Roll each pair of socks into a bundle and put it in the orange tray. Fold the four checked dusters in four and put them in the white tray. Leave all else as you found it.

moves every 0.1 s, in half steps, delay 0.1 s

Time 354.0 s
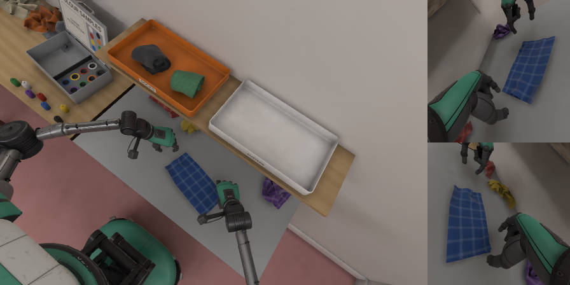C566 R532718290499600504488496599040t515509625i515585626m506544574r490540566l479539560e544653182 L479718336503600500400503499024t515481624i515426625m507456575r490460566l478461559e372676322

R502498499499496498500
hold
hold
R489504508500492500500t500502500i500498500 L500500500
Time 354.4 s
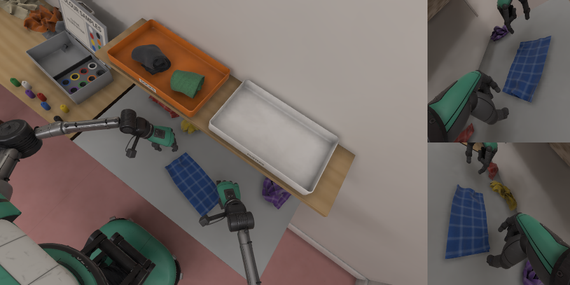C566 R532717290500600504484496599040t515509625i515585626m506544574r490540566l479539560e544653182 L479717336503600500400503501024t515481624i515426625m507456575r490460566l478461559e371675323

R475508517500484500500t500504500i500496500
R467512526500476500500
R461512532500470500500t500503500i500496500
R458514534500466500500t500503500i500496500
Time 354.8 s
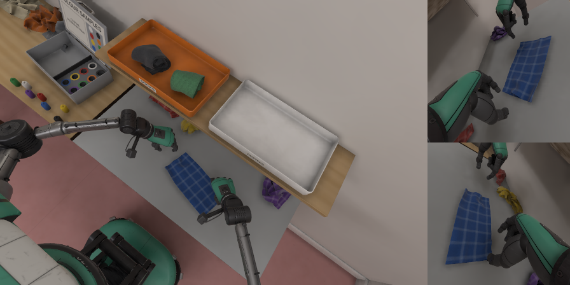C566 R527719294499600504471496596035t515512625i515581626m506544574r490540566l479539560e544654187 L479717336503600500400503501024t515481624i515426625m507456575r490460566l478461559e371675323

R458514534498466501500t500503500
R460514533500466500500t500500499
R458516534500468500500t500508499i501491499m500500499r500500499l500500499
R458520534500470500500t500501500i500499500m500500501r501500500l500499500e487514555
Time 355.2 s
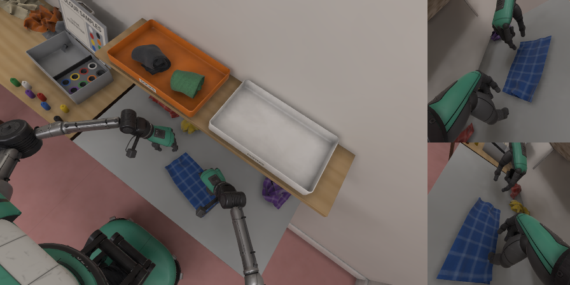C566 R518723302498600503447497585031t515515624i515577626m506544574r490540566l479539560e543658198 L479717336503600500400503501024t515481624i515426625m507456575r490460566l478461559e371675323

R459526531500474500500t500501501i500501500m500500501r500500501l500500501e485514552
R462538526500484500500t500498500m500500501r500500501l500500501e485520545
R467548523
R479548515
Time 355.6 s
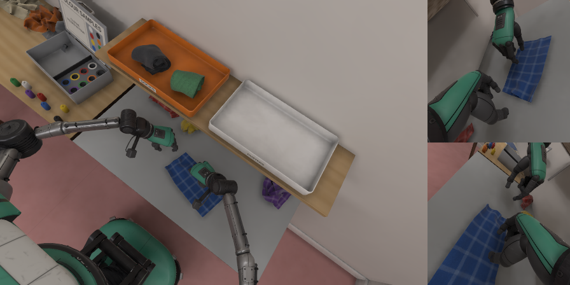C566 R509730308498600502434497575028t515517624i515576626m506544575r490540567l479539560e540661210 L479717336503600500400503501024t515481624i515426625m507456575r490460566l478461559e371675323

R490540507
R497524502
hold
hold
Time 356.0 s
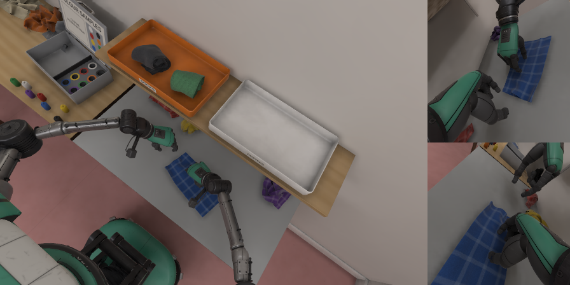C566 R507737310497600502435497576028t515517624i515577626m506544575r490540567l479539560e538666213 L479717336503600500400503501024t515481624i515426625m507456575r490460566l478461559e371675323

hold
R502500499
R502504499
R500508500
R498508501
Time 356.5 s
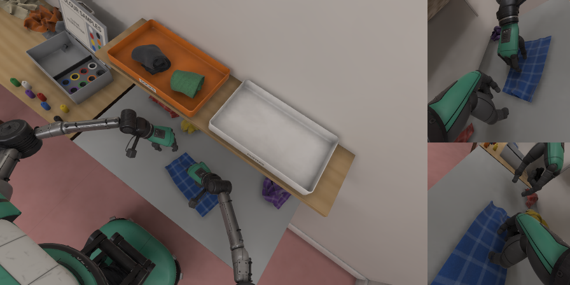C566 R507737310498600502435497576028t515517624i515577626m506544575r490540567l479539560e538666213 L479717336503600500400503501024t515481624i515426625m507456575r490460566l478461559e371675323

R500508500
R499508498
R499508498
R500510500
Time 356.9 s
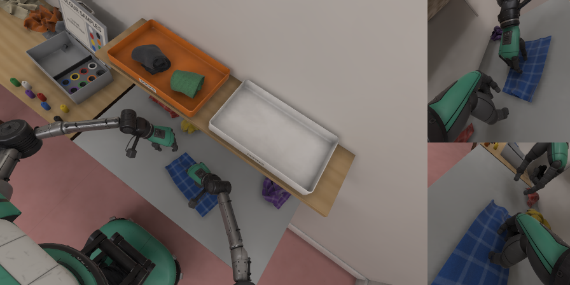C566 R507739310498600502435497576028t515517624i515577626m506544575r490540567l479539560e538667214 L479717336503600500400503501024t515481624i515426625m507456575r490460566l478461559e371675323

R500508500
R500500500
hold
R500500500
hold
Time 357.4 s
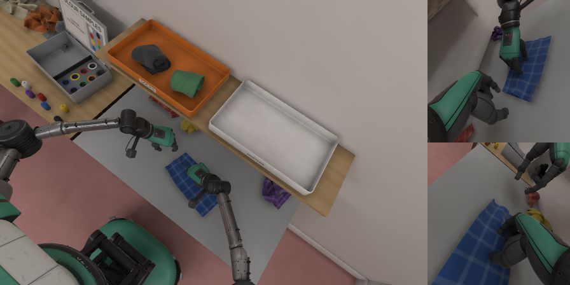C566 R507740310498600502435497576029t515516624i515577626m506544575r490540567l479539560e538668214 L479717336503600500400503501024t515481624i515426625m507456575r490460566l478461559e371675323

Rt499501501
hold
hold
R500502500
R500504500
R500506500
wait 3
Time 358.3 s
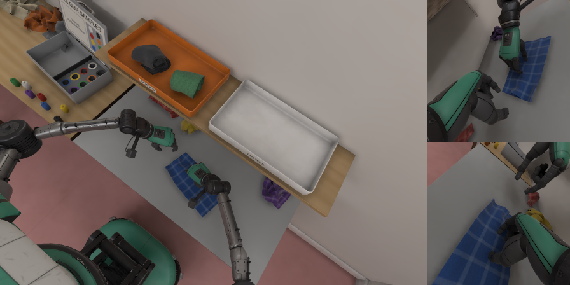C566 R507740310498600502435497576028t515517625i515577626m506544575r490540567l479539560e538667214 L479717336503600500400503501024t515481624i515426625m507456575r490460566l478461559e371675323

Rt499501499
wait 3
Rt500504500i500495500
Rt500505500i500494500
R500506500501500502500
Ri500494500
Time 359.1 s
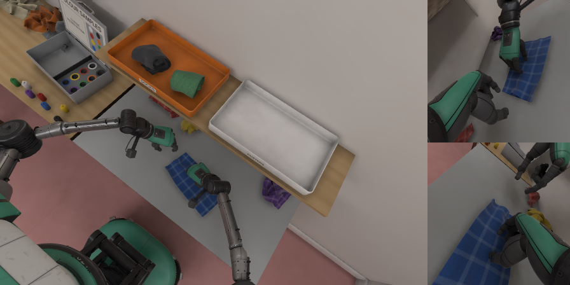C566 R507740310498600502435497576025t515518624i515573626m506544575r490540567l479539560e538668214 L479717336503600500400503501024t515481624i515426625m507456575r490460566l478461559e371675323

R500506497501500502500t500504501i500494500
R499506498504500502500i500494500
R500506500t500504500i500494500
R500508500502500503500t500507500i500494500
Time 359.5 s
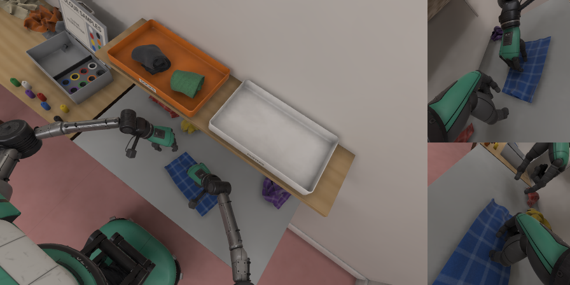C566 R507740310497600503435496576020t515520625i515566626m506544575r490540567l479539560e538668213 L479717336503600500400503501024t515481624i515426625m507456575r490460566l478461559e371675323

Ri500494500
R499508498502500503500t500506500i500493500
Rt501507500i501493500
R499508498502498503500t501507500i501493500
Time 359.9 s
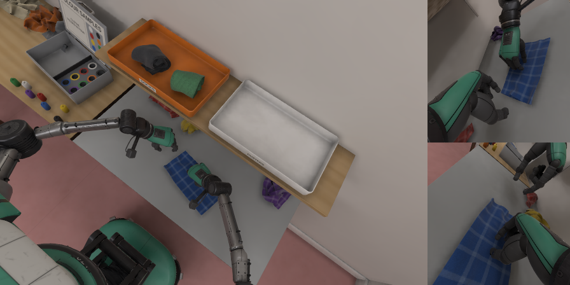C566 R507740310496600505435494576011t514526625i516559626m506544575r490540567l479539560e538668213 L479717336503600500400503501024t515481624i515426625m507456575r490460566l478461559e371675323

R499508498502498503500t501506500i501493499
R499508498502500503500t500506499i501493498
R499508498505500504500t500506499i501494498
Rt500505500
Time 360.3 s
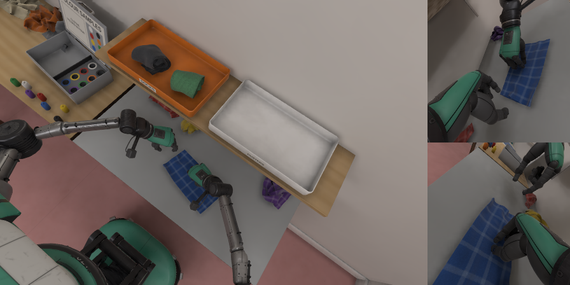C566 R507740310494600506435492576000t515533625i517550625m506544575r490540567l479539560e538669212 L479717336503600500400503501024t515481624i515426625m507456575r490460566l478461559e371675323

R499506498502500503500i500499500
R499506498502500503500t500504500
R499508498502500503500t500506500
hold
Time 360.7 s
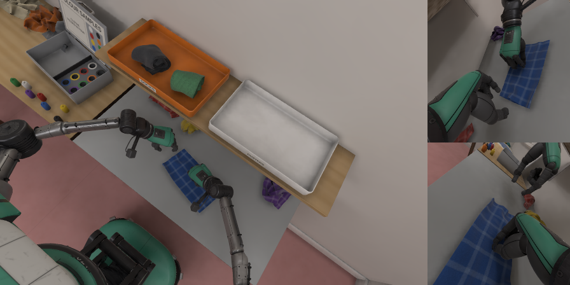C566 R507740310493599509435488575000t514537625i517549625m506544575r490540567l479539560e538670210 L479717336503600500400503501024t515481624i515426625m507456575r490460566l478461559e371675323

Rt501506500
Rt501508499
hold
R499506498t502513495i502488496m500500499r500500499l500500499
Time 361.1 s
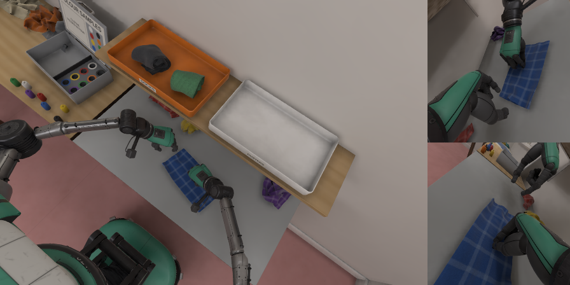C566 R507740310492599510436487575000t514539625i517551625m506544575r490540567l479539560e538670210 L479717336503600500400503501024t515481624i515426625m507456575r490460566l478461559e371675323

Rt505529486i506472486m500500497r500500497l501500497
Rt507541475i509459473
Rt508542473i510458470m500500497r500500497l501501497
Rm500500497r500500497l501500497
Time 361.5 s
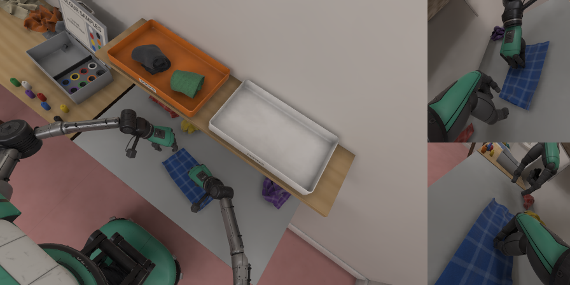C566 R507740310492599509436488575000t513543624i517550625m506544573r490540565l479539558e538671210 L479717336503600500400503501024t515481624i515426625m507456575r490460566l478461559e371675323

Rt512534479i507470476m500500497r500500497l500500498
Rt511527484i504482485m500500497r500500497l500500498
Rt511525486i502490492m500500498r500500497l500500498
Rt507485507i495526513m500500498r500501498l500501498
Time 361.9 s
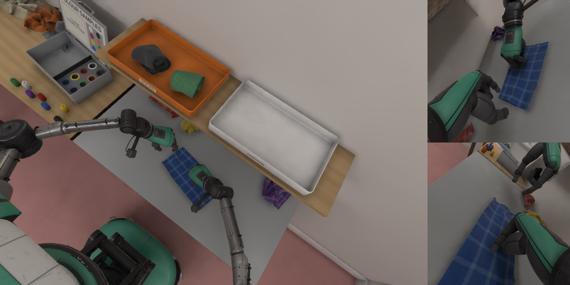C566 R507741310492599509436488575000t508558617i522524612m506547570r490540561l479539555e538671210 L479717336503600500400503501024t515481624i515426625m507456575r490460566l478461559e371675323

Rt506483507i496525513m500497500r499501501l500501501
R500500500t505484505m500496502r499501504l500500503
Ri499515506m500496503r500500505l500499504
Rm500498503r500500504l500499504
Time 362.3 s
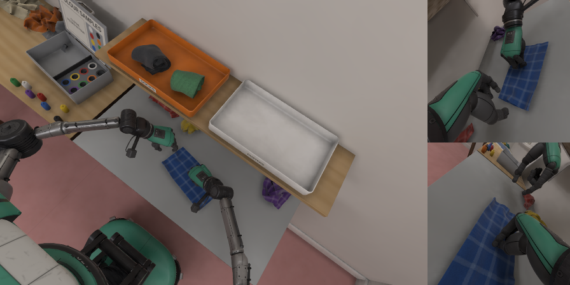C566 R507741310492599509435487575000t508550621i519541622m506546570r490541561l479540555e538671210 L479717336503600500400503501024t515481624i515426625m507456575r490460566l478461559e371675323

Rt505494502i500509503
Rt506501501i501501501
Rt507516495i503486493m500500498r500500499l501500499
R500496500t507509498i502491496m500500499
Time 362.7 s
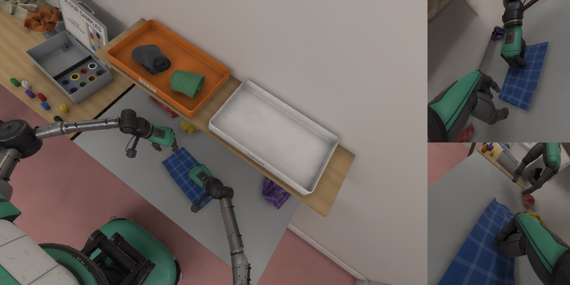C566 R507741310492599509435487575000t509549621i519542623m506544573r490541565l478539559e538671210 L479717336503600500400503501024t515481624i515426625m507456575r490460566l478461559e371675323

R500492500499500498500t506485504i499514504m501500500r500499500l501500500
R500490500498500497500t506461504i497539505m500500502r500500502l500500501
R498490501498498497500t503456503i496552504r500500502l500500502
R497490502496498498500t505465501i498538501
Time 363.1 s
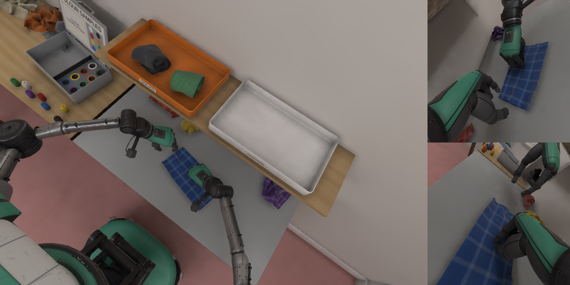C566 R507739310493599508435489575010t511528625i516562627m506544573r490540565l479539559e538670210 L479717336503600500400503501024t515481624i515426625m507456575r490460566l478461559e371675323

R498492504496500498500t502485499i500517498m500500501
R496494505498500497500t503495500i500503499
R495494506498500497500t502499500i500501499
R493494507498500497500
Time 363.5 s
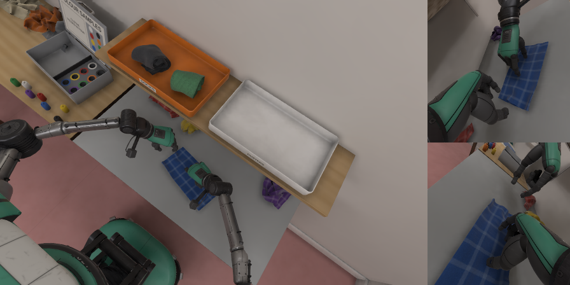C566 R507738311495600506434492575047t514504625i515589626m506544575r490540566l479539560e538668212 L479717336503600500400503501024t515481624i515426625m507456575r490460566l478461559e371675323

R493496507
R495498506499500498500
R496496505497500500500
R496494505496500498500
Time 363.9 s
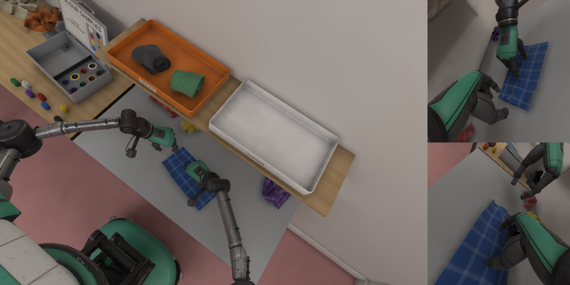C566 R506737312496600505434494575047t515504625i515589625m506544575r490540566l479539560e538668214 L479717336503600500400503501024t515481624i515426625m507456575r490460566l478461559e371675323

R496494505
R493496505499500498500
R495496506499500498500
R495498506498500497500
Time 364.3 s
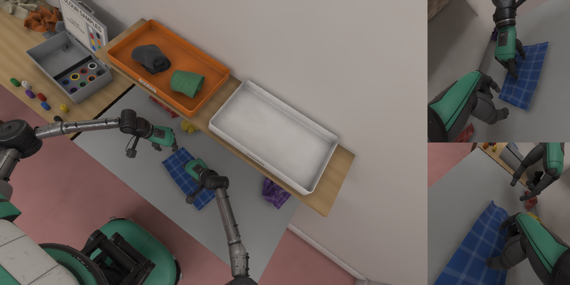C566 R504736314498600503434496575047t515504625i515589625m506544575r490540566l479539560e537667216 L479717336503600500400503501024t515481624i515426625m507456575r490460566l478461559e371675323

R493498507
R493498507499500498500
R495500506
R496504505
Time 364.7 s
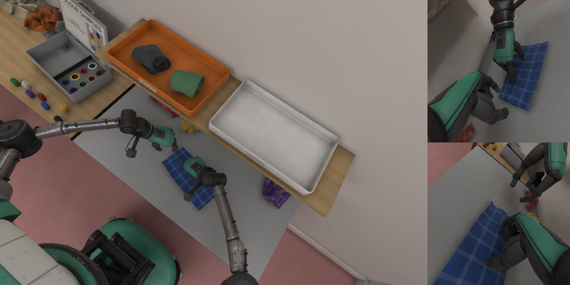C566 R503736315499600501434499575047t515504625i515589625m506544575r490540566l479539560e536666219 L479717336503600500400503501024t515481624i515426625m507456575r490460566l478461559e371675323

R497506502
R498506501
hold
hold
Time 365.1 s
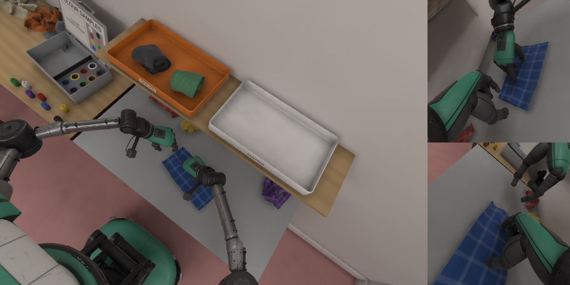C566 R503737316499600501434499575047t515504625i515589625m506544575r490540566l479539560e536667219 L479717336503600500400503501024t515481624i515426625m507456575r490460566l478461559e371675323

hold
R502500499
R503504498497500500500
R503508498
R500508497
R500508497
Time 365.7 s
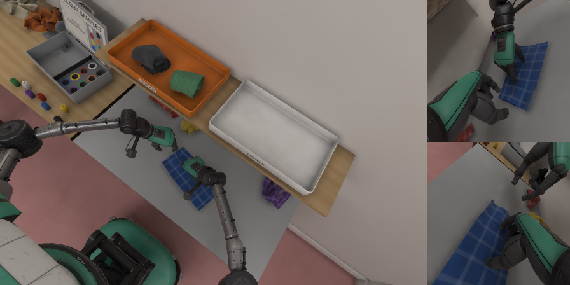C566 R503738316499600500434499575047t515504625i515589625m506544575r490540566l479539560e535667220 L479717336503600500400503501024t515481624i515426625m507456575r490460566l478461559e371675323

R499508498
R500508500
R500508500
hold
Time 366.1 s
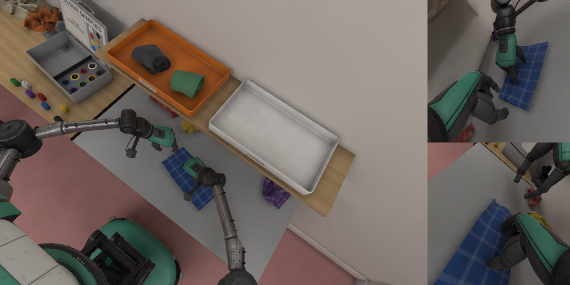C566 R503740315499600500434500575047t515504625i515589625m506544575r490540566l479539560e535668220 L479717336503600500400503501024t515481624i515426625m507456575r490460566l478461559e371675323

R500502500
R500500500
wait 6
R500504500
R500508500i499500500
Rt499501500
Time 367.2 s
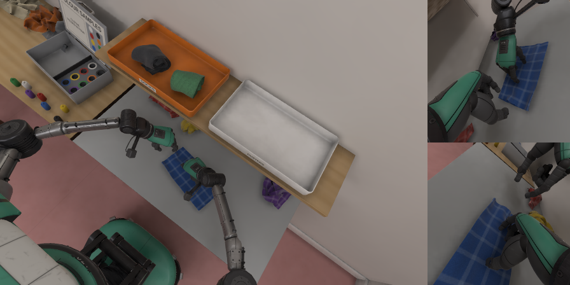C566 R503740315499600500434499575048t515504624i515589625m506544575r490540566l479539560e535669220 L479717336503600500400503501024t515481624i515426625m507456575r490460566l478461559e371675323

R500510497
R502510499
Rt500502500
hold
Ri501500500
hold
Rt500503500
hold
R500508497500500500500t499503500
Ri500499500
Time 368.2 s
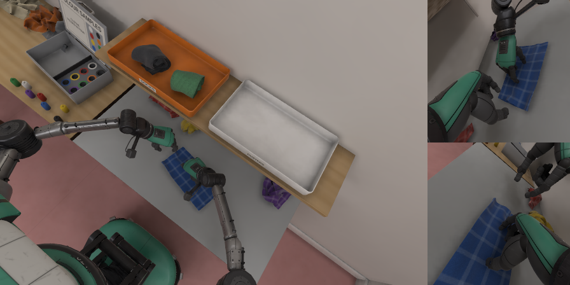C566 R503741315500600500434499575048t515504624i515590625m506544575r490540566l479539560e535669220 L479717336503600500400503501024t515481624i515426625m507456575r490460566l478461559e371675323

hold
R500508500t500507500i500494500
R500510500t500512500i500488500
Rt500513500i500487500
Rt500513500i500487500
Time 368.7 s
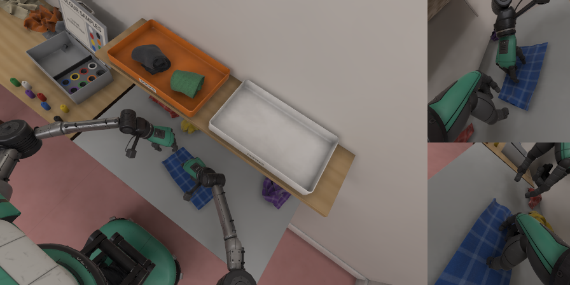C566 R503741315500600500434499575045t515506624i515588625m506544575r490540566l479539560e535669220 L479717336503600500400503501024t515481624i515426625m507456575r490460566l478461559e371675323

R500510497t500511500i500488500
Rt501510500i501490500
Rt501509500i501495500
Rt501500500
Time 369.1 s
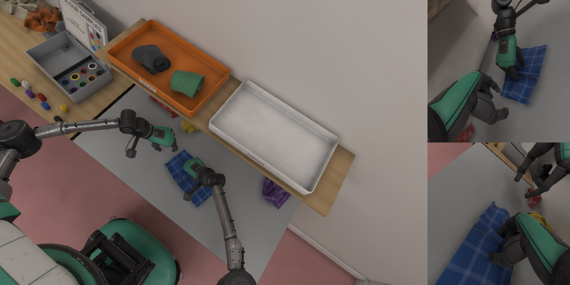C566 R503740315500600501434499575025t514518624i515573625m506544574r490540566l479539560e535669220 L479717336503600500400503501024t515481624i515426625m507456575r490460566l478461559e371675323

R500510497t502513498i502485497m500500498r500500499l500500499
Rt503529491i504469489m500500497r500500497l500500497
Rt505542483i507460480m500500497l501500497
R500506500t504531486i506473486m500500497r500500497
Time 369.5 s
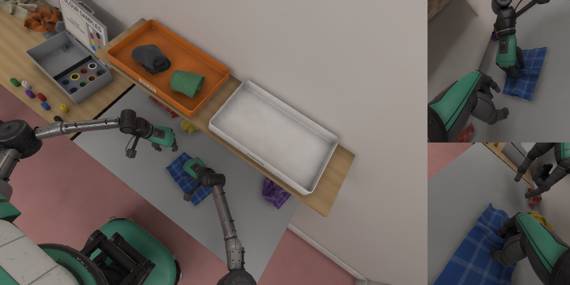C566 R503741315500600500434500575003t515532622i516556622m506544573r490540565l478539559e535669220 L479717336503600500400503501024t515481624i515426625m507456575r490460566l478461559e371675323

Rt502519493i503483493m500500497r500500497l501501497
R500506500t501512497i502489497m500500497
R500508500t500506499i501494499m500500497r500500497l500500498
Rt500503500i500497500m500500497r500501497l500500498
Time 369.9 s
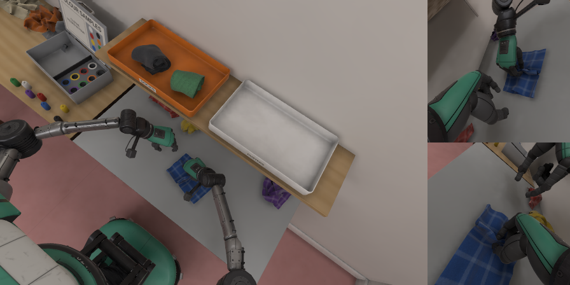C566 R503741315500600500434499575000t516536621i517553622m506544569r490540561l479540555e535669220 L479717336503600500400503501024t515481624i515426625m507456575r490460566l478461559e371675323

R500510497t499501501i499498501m500500497l500500498
Rt499500501i499500501m500500497r500501498l500501498
Rt499499501r500501499
Ri500501501m500500501r500501500l500501501
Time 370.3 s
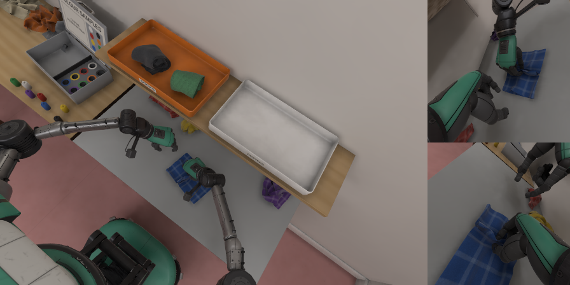C566 R503741315499600501434499575000t516536623i517554624m506544565r490541558l479540552e535669220 L479717336503600500400503501024t515481624i515426625m507456575r490460566l478461559e371675323

Rt500498501m500500503r500500502l500500502
R502510499i500501501m500500504r500499503l501499503
Rm500500504r500499503l501499503
Rt499498501r500499503
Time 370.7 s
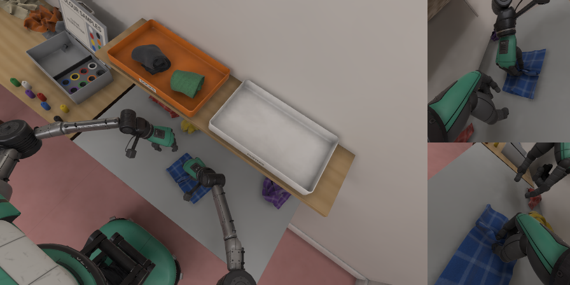C566 R503741316499600501434499575000t516535623i517554625m506544568r490541560l479540555e535669220 L479717336503600500400503501024t515481624i515426625m507456575r490460566l478461559e371675323

Rm500500502l500500502
Ri499502501m500500502r500500502
hold
R502510499m500500502l500500501
Rr500500501
Ri500501500
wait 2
R500508497t500503499i501496499
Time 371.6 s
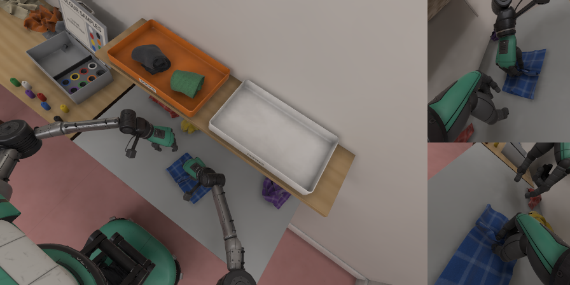C566 R503740316499600501434499575000t516535623i516554625m506544572r491541564l479540558e535669220 L479717336503600500400503501024t515481624i515426625m507456575r490460566l478461559e371675323

Rt501512497i502488496m500500498r499500499l500500499
R502506499t502520493i504480491m500500497r499500497l500500498
Rt502523491i504478489m500500497
Rm500500497r500500497l501501498
Rt502523491m500500497r500501497l501501498
Ri504477489m500500497l501501498
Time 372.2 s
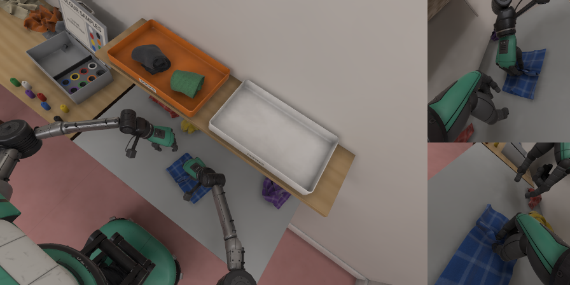C566 R503740315499600500434499575000t516536623i517553625m506544569r490541561l478540556e535669220 L479717336503600500400503501024t515481624i515426625m507456575r490460566l478461559e371675323

Rm500500497r500501497l500500498
R500504497m500500497l500500498
Rt502523490i504476488m500500497r500501498
Rm500501498r500501498l500501498
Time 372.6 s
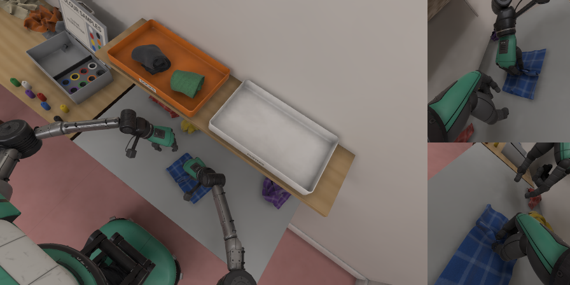C566 R503740315499600501434499575000t516537624i517553625m506544565r490542558l478541553e535669220 L479717336503600500400503501024t515481624i515426625m507456575r490460566l478461559e371675323

hold
Rm500501499r500501499
R502500499
R500488497
R500472497
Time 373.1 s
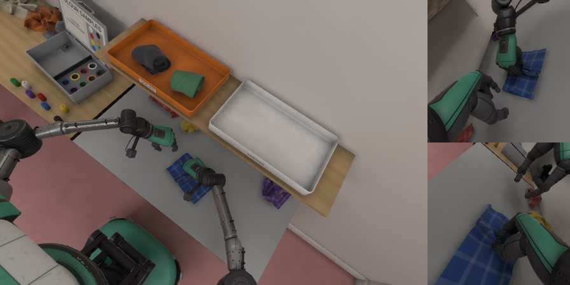C566 R503740315499600500434499575000t516537623i517553625m507545563r490543556l478542551e535669220 L479717336503600500400503501024t515481624i515426625m507456575r490460566l478461559e371675323

R500456497
R501450494501502502500
R501448492502504503500
R502448489504506502500
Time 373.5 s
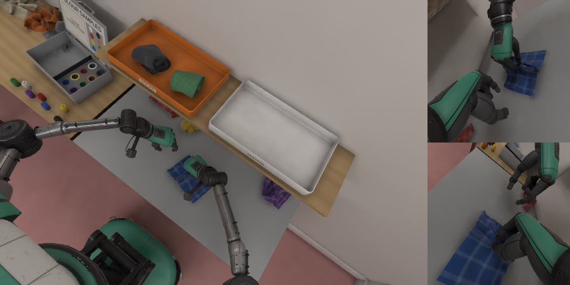C566 R504731314499600501435498576000t516537623i517553625m507545563r490543556l478542551e537665218 L479717336503600500400503501024t515481624i515426625m507456575r490460566l478461559e371675323

R502450486504508502500e516472474
R504450485505508504500
R504452485503508505500
R506450484503510505500
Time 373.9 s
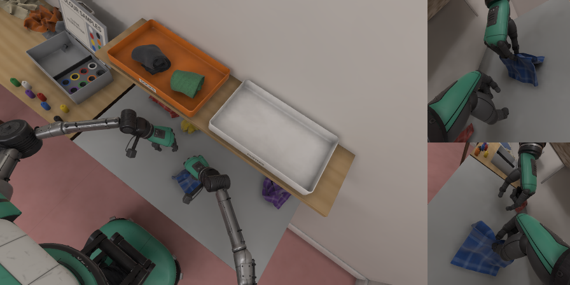C566 R504720311497600505440494580000t516537623i517553625m507545563r490543556l478542551e540660212 L479717336503600500400503501024t515481624i515426625m507456575r490460566l478461559e371675323

R506452484505510504500
R506452481505510504500
R506452481505512504500
R506456481505512504500
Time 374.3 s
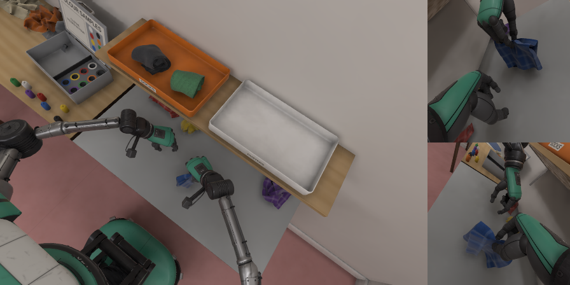C566 R505711308495600508445490583000t515537623i517553625m507545563r490543556l478542551e543657205 L479717336503600500400503501024t515481624i515426625m507456575r490460566l478461559e371675323

R504464485505510504500e505484472
R503474490e503484483
R502488496501502502500
hold
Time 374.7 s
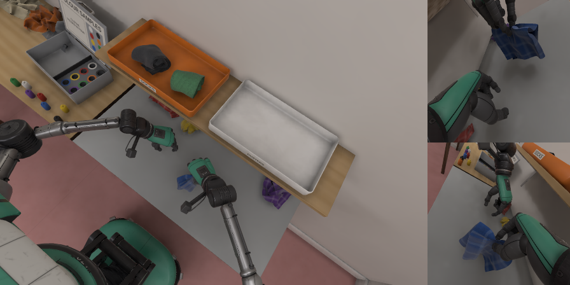C566 R507703305494599512452486587000t515537623i517553625m507545563r490543556l478542551e544653199 L479717336503600500400503501024t515481624i515426625m507456575r490460566l478461559e371675322

hold
hold
hold
hold
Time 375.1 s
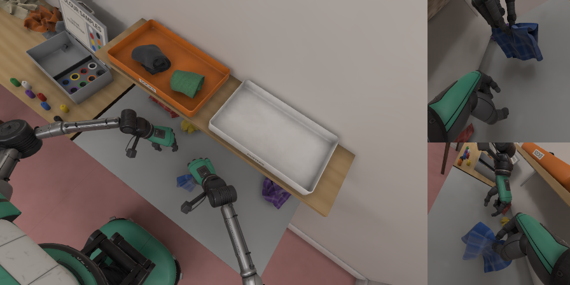C566 R507703305493599512452486587000t515537623i517553625m507545563r490543556l478542551e544653198 L479717336503600500400503501024t515481624i515426625m507456575r490460566l478461559e371675323

hold
hold
hold
hold
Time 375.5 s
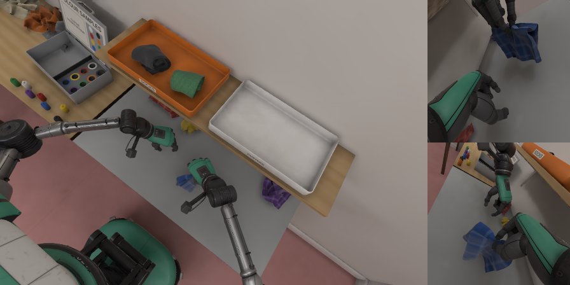C566 R507703305493599512452486587000t515537623i517553625m507545563r490543556l478542551e544653198 L479717336503600500400503501024t515481624i515426625m507456575r490460566l478461559e371675323

hold
hold
hold
hold
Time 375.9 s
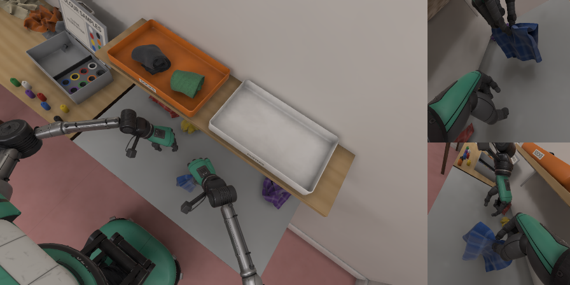C566 R507703305493599512452486587000t515537623i517553625m507545563r490543556l478542551e544653198 L479717336503600500400503501024t515481624i515426625m507456575r490460566l478461559e371675323

hold
hold
hold
hold
